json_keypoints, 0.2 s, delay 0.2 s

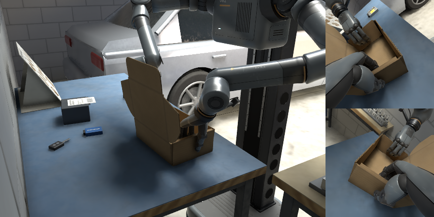R 470 -32 844, -1 -1 -100, 3 100 -1, 20, tips 17 35 122, 26 71 124, 6 71 124, -15 72 120. L 461 203 842, 0 11 -99, -12 99 11, 5, tips 16 -40 123, 25 -60 124, 6 -64 123, -14 -65 119. Base. Camera 975 833 1306, -49 -79 -38, -85 53 -1
{"right": {"points": [471.8, -31.7, 964.2, 469.8, -52.3, 844.3, 470.9, -12.4, 844.1], "thumb": [17.0, 34.6, 121.7], "index": [25.7, 70.6, 123.6], "middle": [5.6, 71.5, 124.0], "ring": [-14.8, 71.8, 120.2]}, "left": {"points": [461.5, 189.4, 961.4, 459.5, 215.1, 843.5, 462.4, 190.2, 840.7], "thumb": [16.3, -40.3, 123.1], "index": [24.7, -59.9, 123.6], "middle": [5.6, -64.1, 122.8], "ring": [-14.2, -64.9, 119.5]}, "base": [0.0, 0.0, 0.000]}

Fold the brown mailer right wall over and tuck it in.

{"right": {"points": [472.4, -40.7, 968.2, 470.5, -40.9, 847.7, 471.1, -19.7, 849.6], "thumb": [20.9, 63.5, 109.7], "index": [25.7, 61.9, 121.4], "middle": [5.6, 60.9, 120.9], "ring": [-14.7, 66.0, 119.7]}, "left": {"points": [461.2, 188.0, 958.2, 459.1, 210.8, 840.0, 461.4, 191.1, 837.8], "thumb": [19.4, -59.8, 115.0], "index": [24.8, -49.2, 119.9], "middle": [4.6, -63.0, 122.0], "ring": [-15.2, -62.9, 118.5]}}
